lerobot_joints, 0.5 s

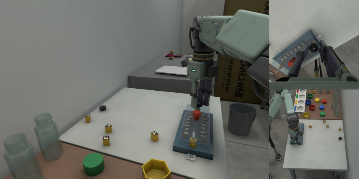R joints -85 111 62 136 55 92 -39, 504 37 69, 0 0 -100, -32 -95 0, 35. Torso joints 475. Base. Camera 319 585 332, 62 -70 -36, -76 -65 -5
{"j1.pos": -84.9, "j2.pos": 111.5, "j3.pos": 61.8, "j4.pos": 136.1, "j5.pos": 55.1, "j6.pos": 92.2, "j7.pos": -38.6, "grip.pos": 29, "t1.pos": 474.9, "forward.pos": 0.0, "left.pos": 0.0, "turn_left.pos": 0.0}

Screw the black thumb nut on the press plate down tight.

{"j1.pos": -84.7, "j2.pos": 111.0, "j3.pos": 61.8, "j4.pos": 136.3, "j5.pos": 55.4, "j6.pos": 92.5, "j7.pos": -106.5, "grip.pos": 29, "t1.pos": 476.1, "forward.pos": 0.0, "left.pos": 0.0, "turn_left.pos": 0.0}
